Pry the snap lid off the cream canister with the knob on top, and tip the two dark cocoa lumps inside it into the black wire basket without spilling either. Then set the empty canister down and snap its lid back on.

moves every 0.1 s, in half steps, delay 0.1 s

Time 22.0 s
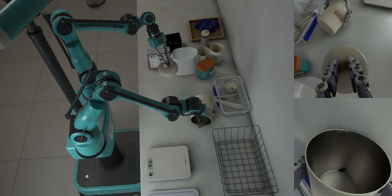C555 R533826449523591535403518518103e432712417 L493784506533582453418500442019e378699500

R466442458468500506500
R474430450462498507500
R486420443457498506500
R496412441457496506500
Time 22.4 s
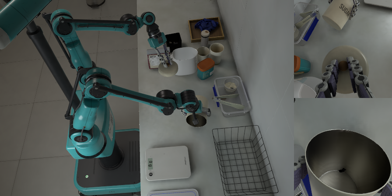C555 R528816441519597515403517514103e423707417 L493784506533582453418500442019e378699500

R505406442457494504500
R510406444460494503500
R512422454468496502500
R508442467477496501500
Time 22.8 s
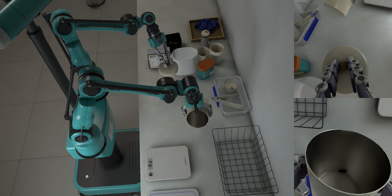C555 R530801431517598493402517507103e419706418 L493784506533582453418500442019e378699500

R503466481
R501482491
hold
hold
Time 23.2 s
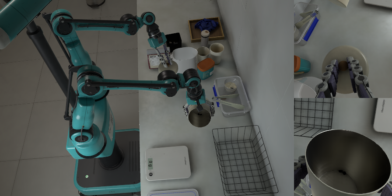C555 R530797429517598487402518505103e419706418 L493784506533582453418500442019e378699500

hold
R516490485500498500500
R536482471501496497500
R564472451501494497500
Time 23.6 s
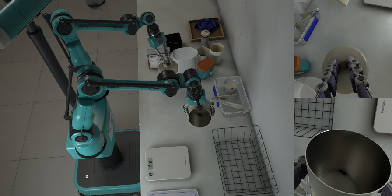C555 R532796428517598487402518504103e421706418 L493784506533582453418500442019e378699500

R584466436502492495500
R598462426502492495500
R604466420501490493500
R607476418501490493500
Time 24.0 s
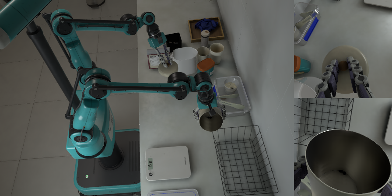C555 R547791417519598489402519500103e431711415 L493784506533582453418500442019e378699500

R607488418501490491500
R607508418501490491500
R601526423505490491500
R584550434516492491500
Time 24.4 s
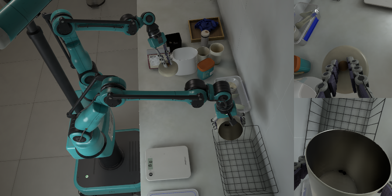C555 R566791404523597492403522494103e446723410 L493784506533582453418500442019e378699499

R561570448527494493500
R533580465538496493500
R513582480545498495500
R502576488548500496500
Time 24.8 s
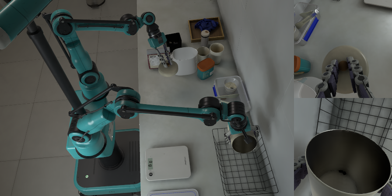C555 R576803395526596508404527494103e454732402 L493784506533582453418500442019e378699499

R496570491547500498500
R496558491545500499500
R496546489542500498500
R497536488542500498500
